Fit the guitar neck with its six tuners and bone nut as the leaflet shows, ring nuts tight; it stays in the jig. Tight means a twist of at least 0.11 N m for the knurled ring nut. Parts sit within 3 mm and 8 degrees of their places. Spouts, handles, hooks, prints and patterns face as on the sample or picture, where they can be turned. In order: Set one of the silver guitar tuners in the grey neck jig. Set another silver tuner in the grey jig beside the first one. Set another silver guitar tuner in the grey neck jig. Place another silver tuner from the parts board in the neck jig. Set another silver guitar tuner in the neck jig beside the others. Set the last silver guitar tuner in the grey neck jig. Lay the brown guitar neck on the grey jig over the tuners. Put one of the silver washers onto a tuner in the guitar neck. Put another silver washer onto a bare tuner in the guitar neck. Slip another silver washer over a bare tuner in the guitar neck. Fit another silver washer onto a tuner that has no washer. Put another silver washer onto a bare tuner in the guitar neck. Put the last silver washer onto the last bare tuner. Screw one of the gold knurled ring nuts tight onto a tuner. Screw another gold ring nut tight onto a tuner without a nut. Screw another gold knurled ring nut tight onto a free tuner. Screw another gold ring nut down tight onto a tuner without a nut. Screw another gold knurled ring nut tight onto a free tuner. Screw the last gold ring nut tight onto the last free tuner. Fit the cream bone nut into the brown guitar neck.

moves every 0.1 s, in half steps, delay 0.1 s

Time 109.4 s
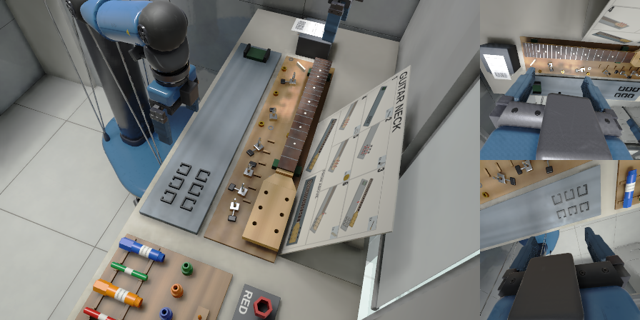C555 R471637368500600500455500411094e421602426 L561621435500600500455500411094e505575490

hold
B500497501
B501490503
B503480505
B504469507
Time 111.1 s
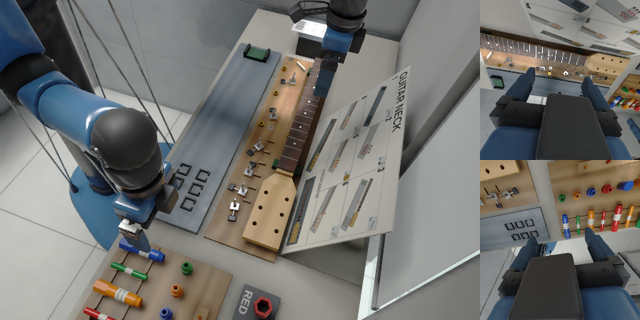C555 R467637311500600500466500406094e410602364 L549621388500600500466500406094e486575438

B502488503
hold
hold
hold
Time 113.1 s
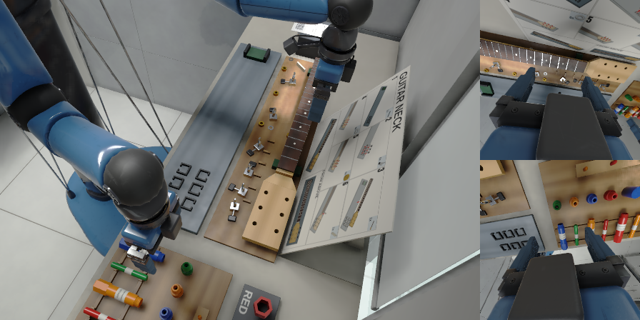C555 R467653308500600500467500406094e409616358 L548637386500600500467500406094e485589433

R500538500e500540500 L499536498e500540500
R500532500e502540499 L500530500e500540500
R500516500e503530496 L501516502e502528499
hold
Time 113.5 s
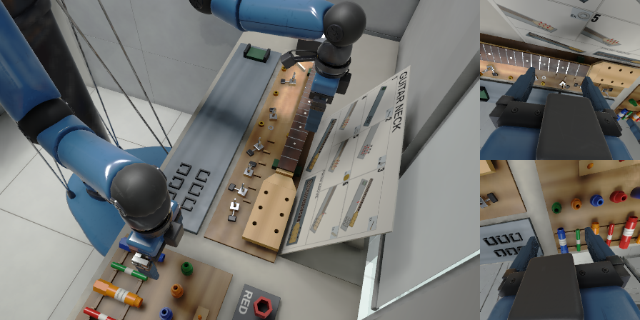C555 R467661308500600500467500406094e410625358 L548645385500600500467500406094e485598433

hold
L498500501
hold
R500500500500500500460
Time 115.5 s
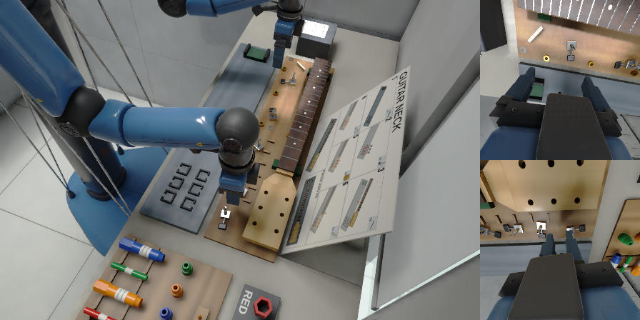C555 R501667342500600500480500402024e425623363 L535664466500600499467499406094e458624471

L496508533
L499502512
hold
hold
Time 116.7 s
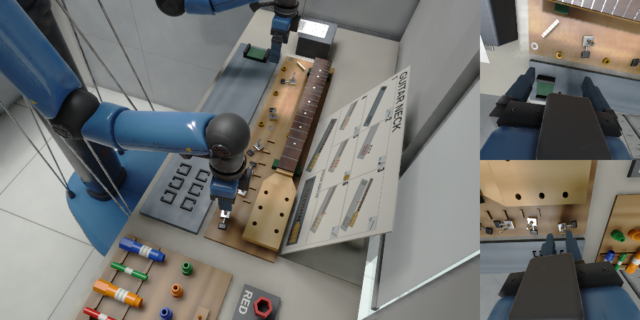C555 R496667337500600500480500402024e423623362 L535665470500600500467500406094e457624472

R496504497
hold
hold
hold
hold
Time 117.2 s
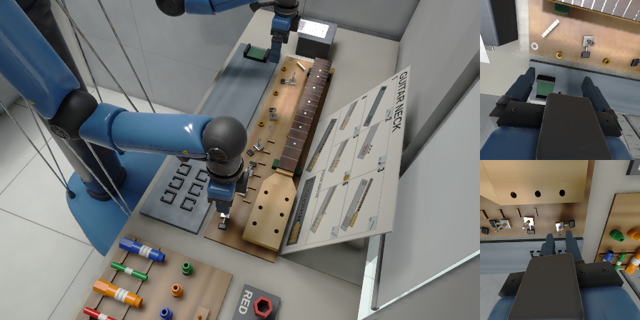C555 R496667337500600500480500402024e422624362 L535665470500600500467500406094e457624472

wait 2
R500512500
R500526500
R500540500
R500546500
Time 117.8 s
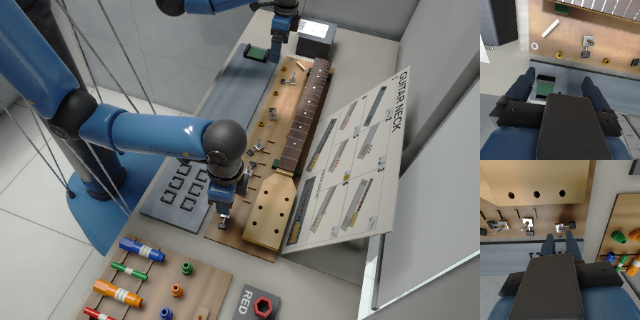C555 R496670337500600500480500402024e421624362 L535665470500600500467500406094e457624472

R500536500
R500520500
R500508500
hold
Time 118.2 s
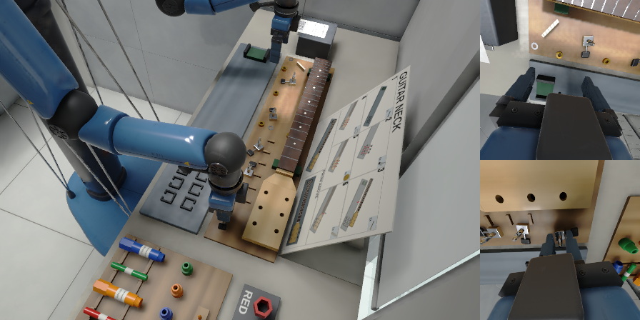C555 R496678337500600500480500402024e421624362 L535665470500600500467500406094e457624472

hold
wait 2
R500500500500498500476
hold
hold
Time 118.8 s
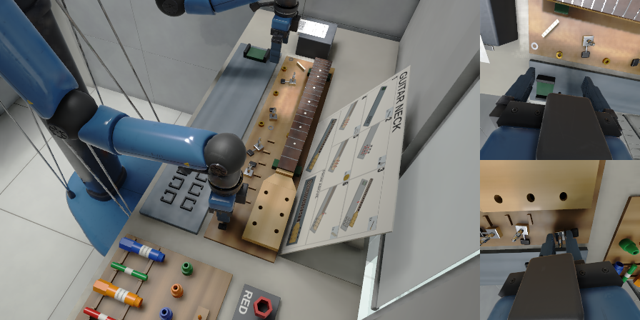C555 R496678337500600500480500402024e421624362 L535665470500600500467500406094e457624472

hold
hold
hold
hold
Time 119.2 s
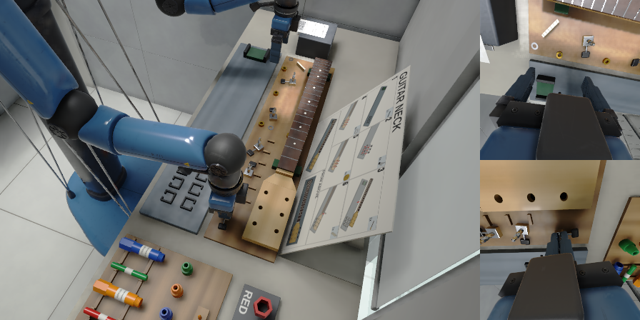C555 R496678337500600500481500402007e421624362 L535665470500600500467500406094e457624472

hold
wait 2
R498482501
R498464501500498500500
R490446502500486500500
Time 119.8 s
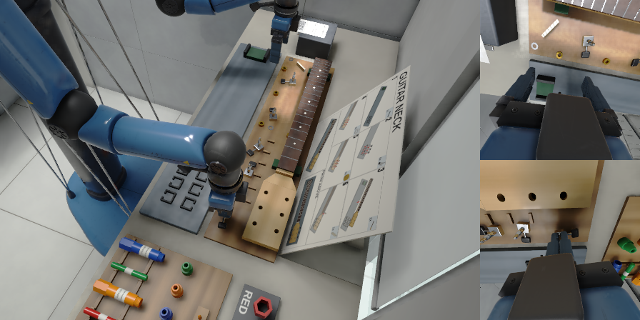C555 R496676337500600500481500402006e421624362 L535665470500600500467500406094e457624472

R480436505500466500500
R467448509500440500500
R453468513501418502500
R450484515501410502500
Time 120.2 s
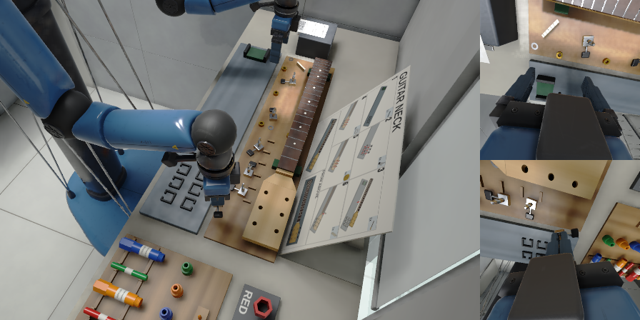C555 R490664338500600500515500401006e418625363 L535665470500600500467500406094e457624472

R450494515500408500500
R449502513500408500500
R449506513498410501500
R458518513498422501500
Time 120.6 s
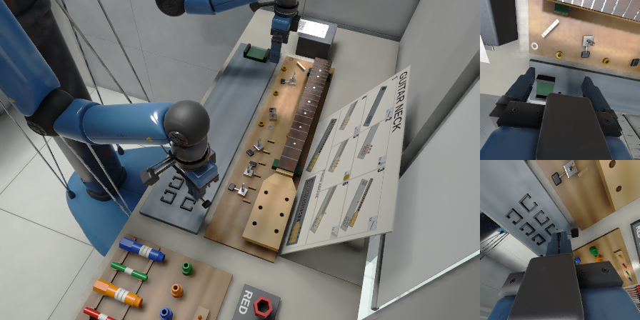C555 R479663341500600500576500435006e408627366 L535665470500600500467500406094e457624472

R469532510500442500500
R484538503501468502500
R496534500
R500520500
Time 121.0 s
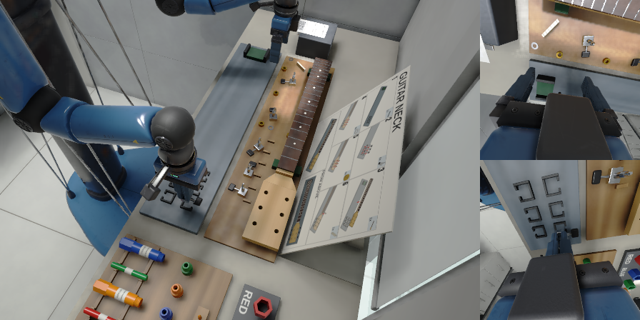C555 R473670343499600500594501466006e400628369 L535665470500600500467500406094e457624472

hold
hold
hold
hold
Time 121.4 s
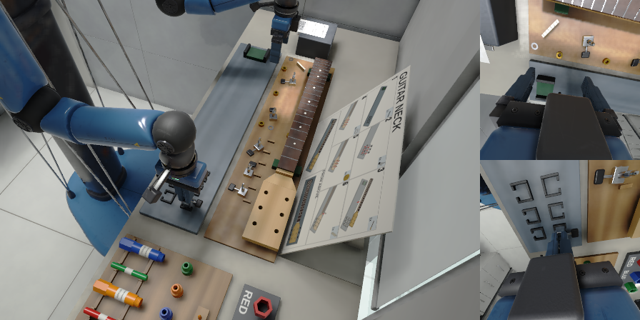C555 R473672343499600500594501466006e400628369 L535665470500600500467500406094e457624472

hold
hold
R502504499494498496500
R504508498490498494500
R502510499488500494500
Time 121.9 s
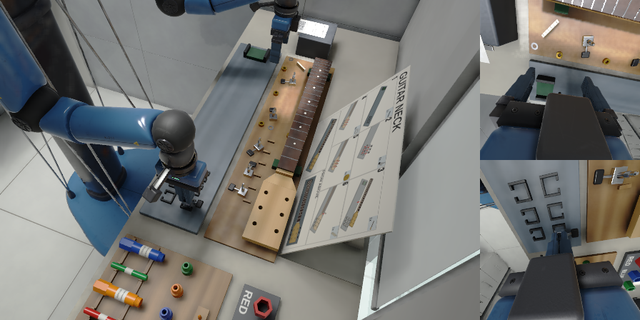C555 R474672343501600497594498466006e399628370 L535665470500600500467500406094e457624472

R500510500491500495500
R500508500
R500506500
R497502504
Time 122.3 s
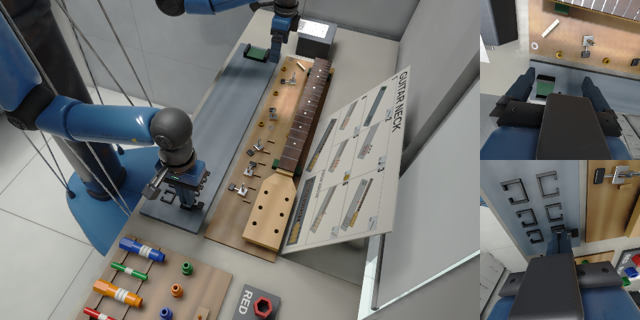C555 R474674343504600492594494467006e396628371 L535665470500600500467500406094e457624472

R496500506
R497500504501500502500
R499502503504500503500
R500504500508500503500
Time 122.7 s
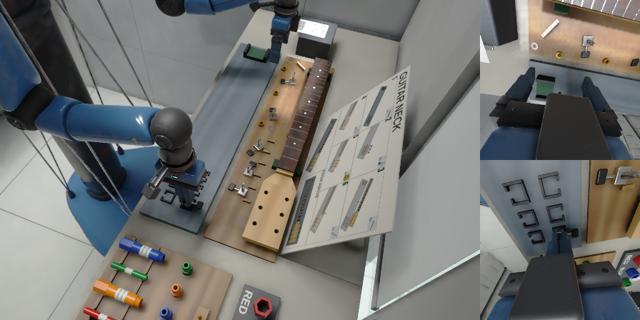C555 R474675343503600492594495466006e396628371 L535665470500600500467500406094e457624472

R502504499511500504500
R502504499509500505500
R502506499506500504500
hold
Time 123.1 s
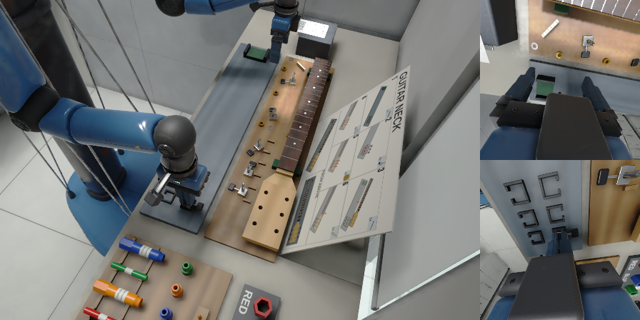C555 R474676343500600499594500466006e399628370 L535665470500600500467500406094e457624472

R500502500
R500502500
hold
hold
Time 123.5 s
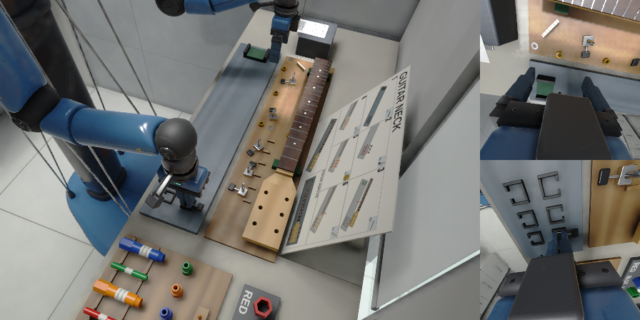C555 R474677343500600500594500466006e399628369 L535665470500600500467500406094e457624472

R500500500500500500518
hold
hold
hold
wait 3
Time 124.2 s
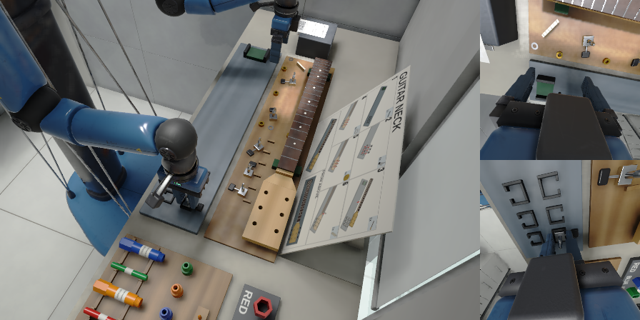C555 R474677343500600500594500466024e399628369 L535665470500600500467500406094e457624472

hold
R500484500
R500468500
R505456502
R515454504
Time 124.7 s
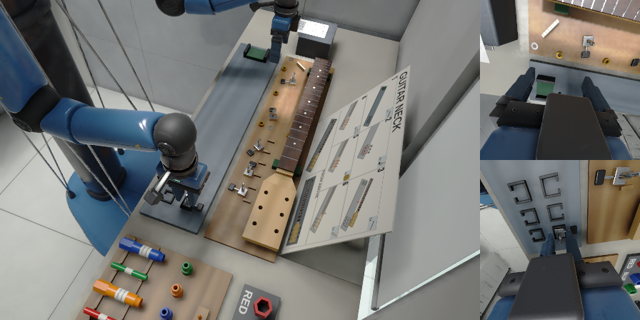C555 R474672343500600500594500466024e400628369 L535665470500600500467500406094e457624472

R544468512500504500500
R572486521500508500500
R592496525500510500500
R600498528500512500500
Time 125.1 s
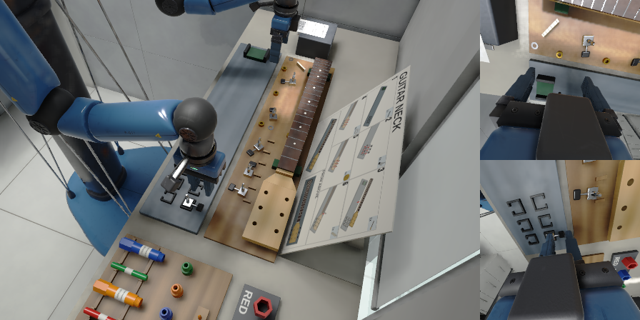C555 R486666346500600499593500463024e409627367 L535665470500600500467500406094e457624472

R593500527502510499500
R577500523502508499500
R549502514
R523504507499502498500
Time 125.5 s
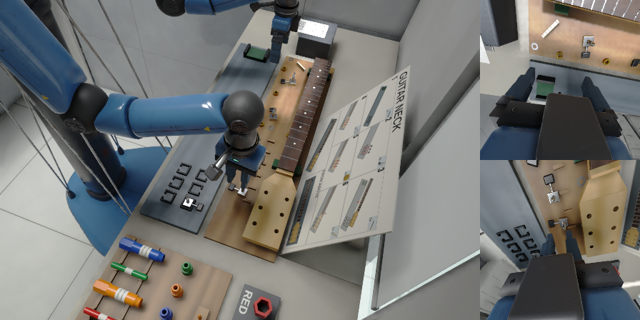C555 R505666352499600500590501456024e426623365 L535665470500600500467500406094e457624472

R508504503
hold
hold
hold
hold
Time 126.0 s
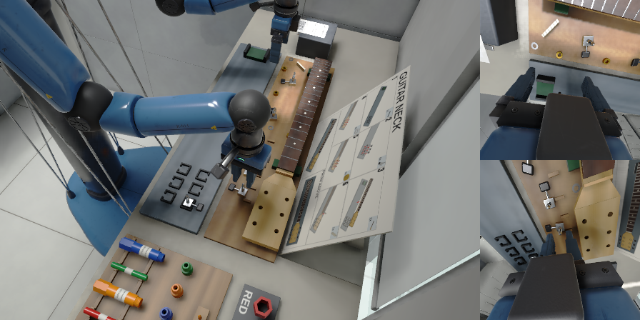C555 R506667352500600500590500456024e429622365 L535665470500600500467500406094e457624472

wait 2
R499512498500498500500
R499526498500494500500
R499538498500492500500
R500544500
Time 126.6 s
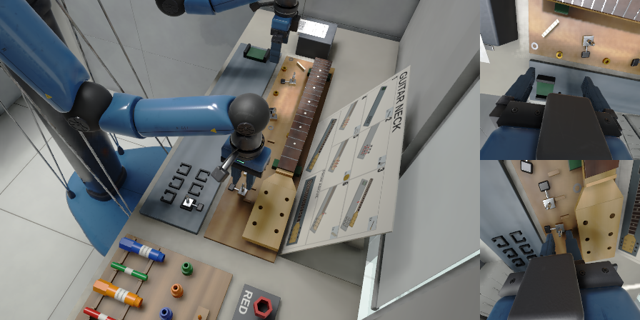C555 R506670352500600500591500458024e428622365 L535665470500600500467500406094e457624472

R500536500
R500522500
hold
hold
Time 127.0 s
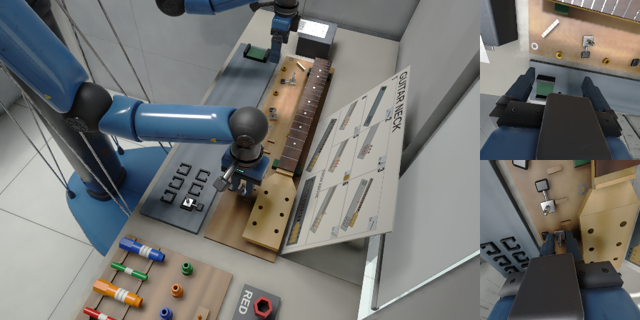C555 R506678352500600500591500459024e428622365 L535665470500600500467500406094e457624472

hold
R500500500
R500500500500500500476
hold
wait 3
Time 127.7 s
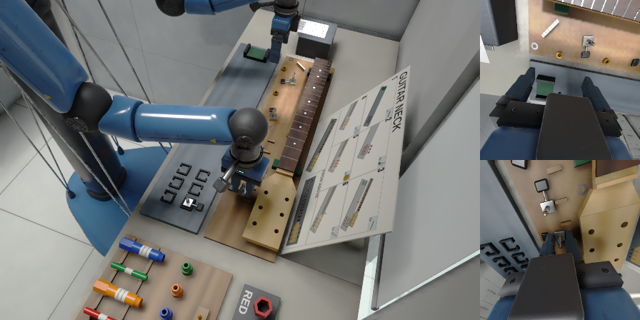C555 R506678352500600500591500459024e428622365 L535665470500600500467500406094e457624472

hold
hold
hold
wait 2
R498482501
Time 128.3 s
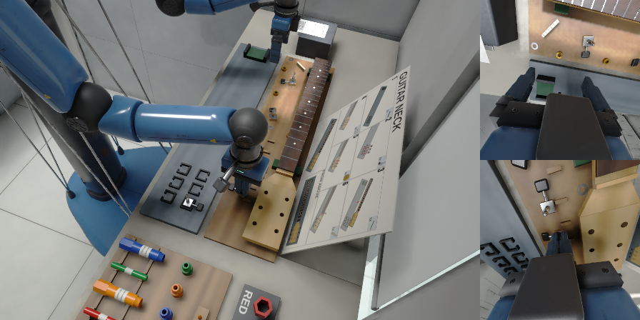C555 R506678352500600500591500459006e428622365 L535665470500600500467500406094e457624472

R496462500
R486446498500498500500
R468438498
R437448494501498502500
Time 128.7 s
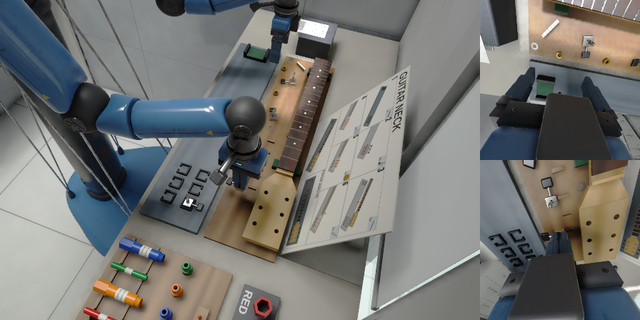C555 R504669352500600499592499460006e427622365 L535665470500600500467500406094e457624472

R412466491501496502500
R395484488
R388496487500496500500
R387502490500496500500
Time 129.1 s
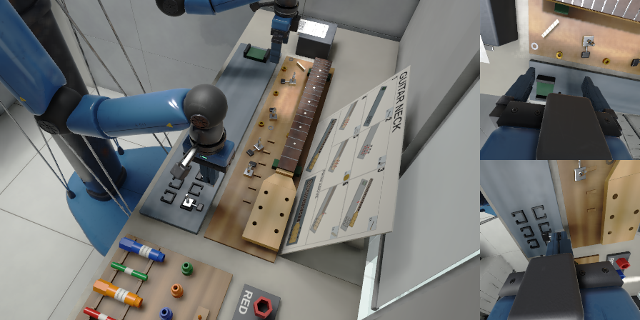C555 R484662350500600500593500462006e413626367 L535665470500600500467500406094e457624472

R393506489501496502500
R416520491
R444532494498498501500
R472538498498498501500
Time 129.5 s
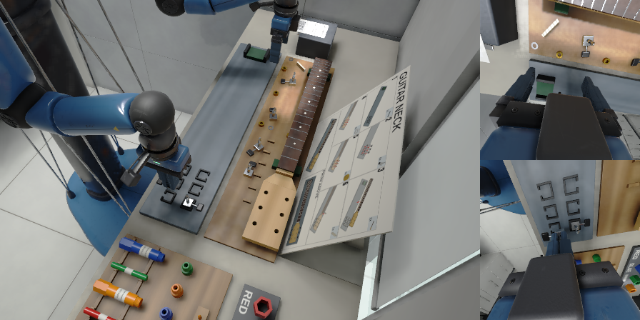C555 R464665348500600500593500465006e392628372 L535665470500600500467500406094e457624472

R491536500
R498520501
R500506500
hold
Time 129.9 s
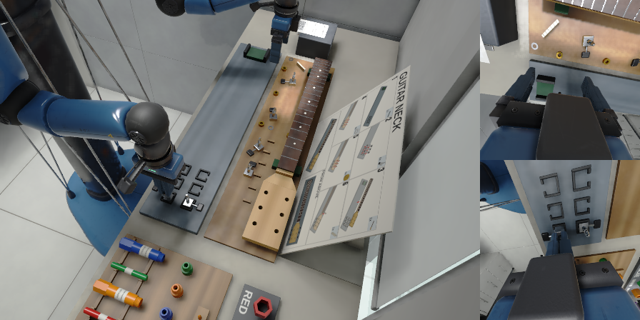C555 R462671348500600500594500465006e387628374 L535665470500600500467500406094e457624472

hold
hold
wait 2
R506500513
R516500530
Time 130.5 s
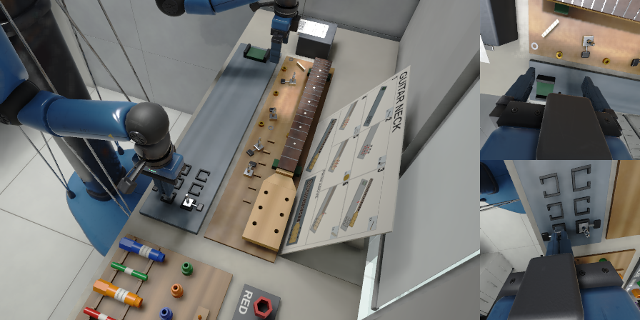C555 R462671348500600500594500465006e387628374 L535665470500600500467500406094e457624472

R529498552
R539498572
R545500585
R549500590
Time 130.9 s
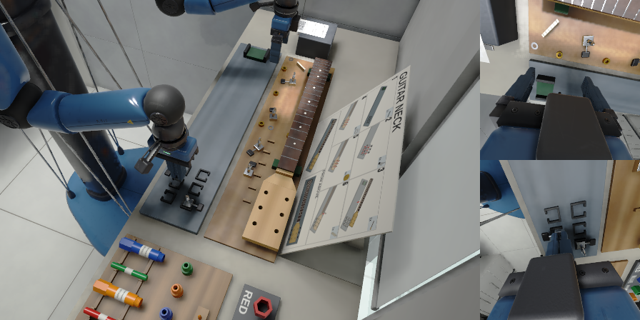C555 R469671361500600499594500465006e390628372 L535665470500600500467500406094e457624472

R550498591
R547498590
R542502580
R534504561
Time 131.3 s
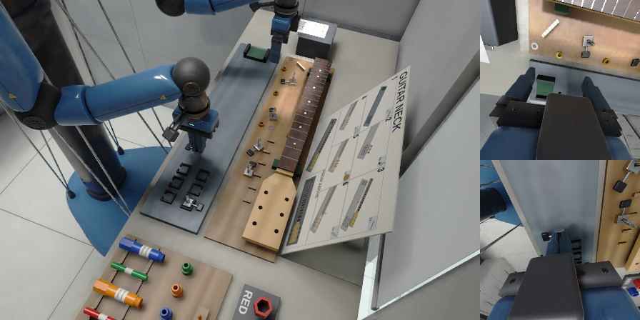C555 R479671381500600499594500465006e400628371 L535665470500600500467500406094e457624472

R520506537
R510508515
R504506505
hold
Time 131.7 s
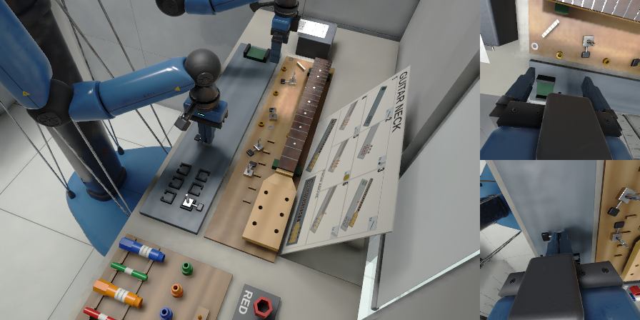C555 R483673388500600500594500465006e406627373 L535665470500600500467500406094e457624472

hold
hold
R498502501500500500508
R498506501
R500510500
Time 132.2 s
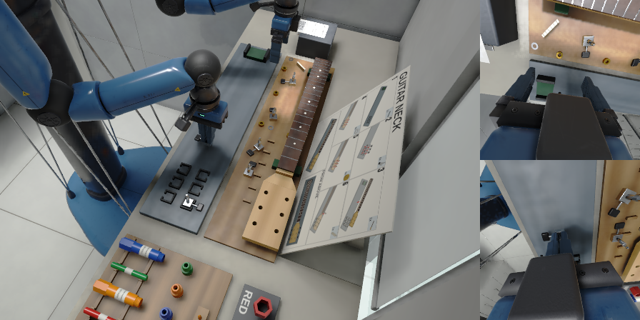C555 R483674388500600500594500465006e406627373 L535665470500600500467500406094e457624472

R500510500
R500508500500500500508
R500508500
hold
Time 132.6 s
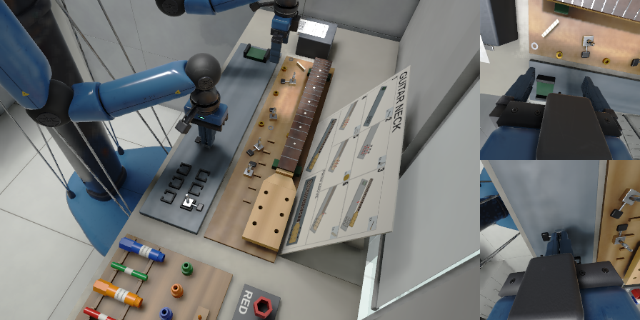C555 R483676388500600500594500465007e406627373 L535665470500600500467500406094e457624472

hold
hold
hold
R500500500500500500521
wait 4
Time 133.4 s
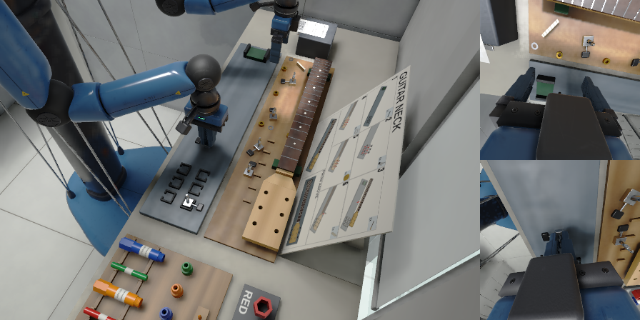C555 R483676388500600500594500465018e406627373 L535665470500600500467500406094e457624472

hold
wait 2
R500490500500500500496
R497476499
R500462500
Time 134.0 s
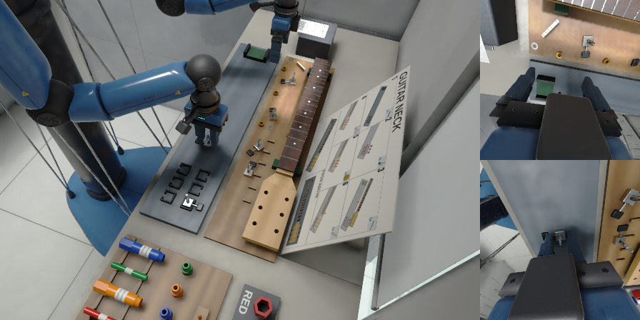C555 R483676388500600500594500465028e406627373 L535665470500600500467500406094e457624472

R500454500
R500462500
R500476500
R500488500
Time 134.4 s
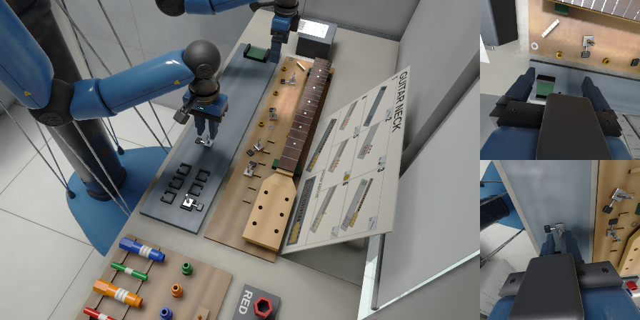C555 R483667388500600500594500465024e407627373 L535665470500600500467500406094e457624472

R497496499
hold
hold
hold
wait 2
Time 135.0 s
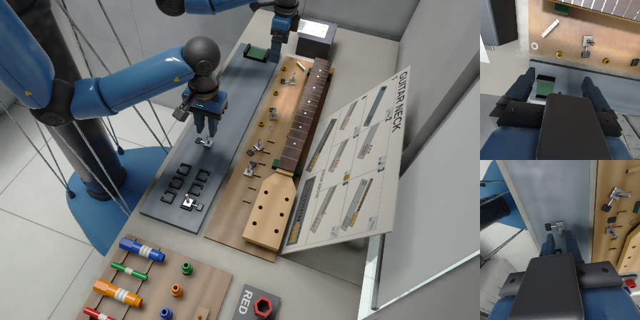C555 R483665387500600500594500465024e407627373 L535665470500600500467500406094e457624472

R501512502500504500500
R501526502500506500500
R500538500500506500500
R500544500500504500500
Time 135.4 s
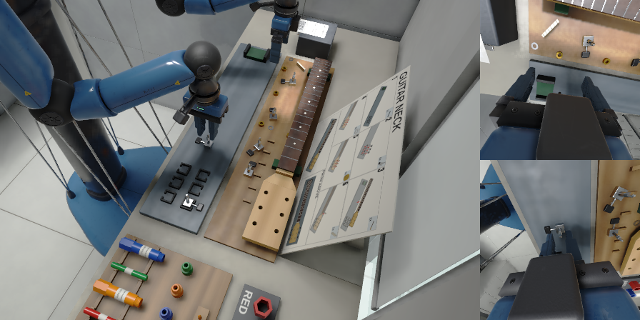C555 R483669388500600500593500462024e407627373 L535665470500600500467500406094e457624472

R500536500
R500522500
R500510500
hold
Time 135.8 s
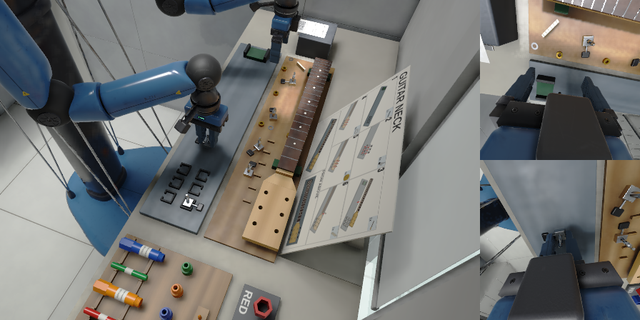C555 R483676388500600500592500461024e406627373 L535665470500600500467500406094e457624472

hold
hold
hold
R500498500500500500476
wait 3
R500500500
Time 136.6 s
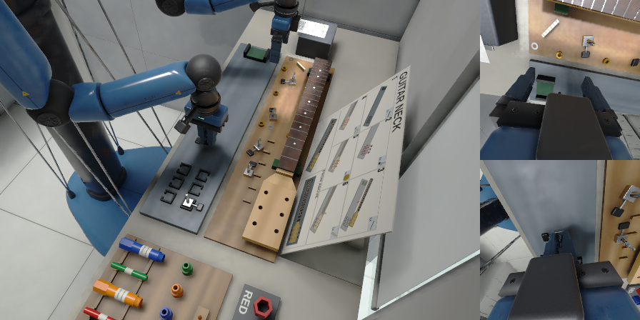C555 R483676388500600500592500461007e406627373 L535665470500600500467500406094e457624472

hold
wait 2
R500484500
R498464496
R490448483
